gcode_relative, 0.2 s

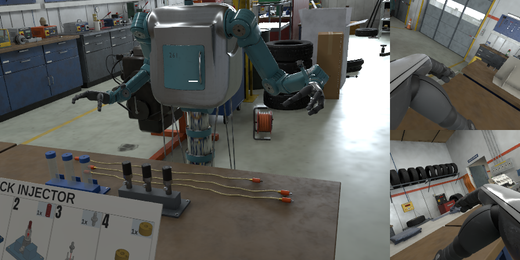R 302 -401 181, 94 25 -23, 33 -85 41, 96, tips 15 -12 123, 21 106 124, 4 106 125. L 331 528 253, 75 -53 -39, -60 -80 -6, 96, tips 15 12 123, 21 -106 124, 4 -106 125. Base. Camera 1588 763 630, -84 -42 -34, -43 90 -5

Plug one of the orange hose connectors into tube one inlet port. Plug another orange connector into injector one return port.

T1 G91 G1 X0.1 Y0.0 Z-12.8
T2 G91 G1 X0.0 Y0.0 Z-13.6
